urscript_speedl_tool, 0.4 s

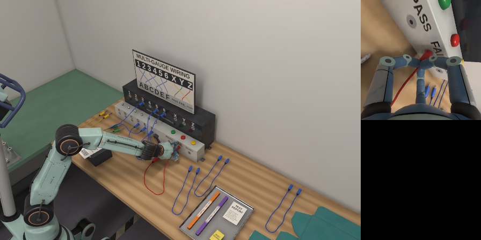R -55 1143 1090, 50 64 58, 87 -39 -31, 1, tips 0 -10 132, 7 3 126, -8 4 132. Base. Camera 1186, -2 65 76, 100 3 0

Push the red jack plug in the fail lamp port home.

speedl(in_tool([-0.016, -0.007, -0.018, 0.00, 0.00, 0.00]), a=5)
rq_move(255)
set_thumb([0.000, -0.005, 0.006])
set_index([0.008, 0.004, 0.007])
set_middle([-0.008, 0.005, 0.008])
set_base([0.001, 0.000, 0.001])
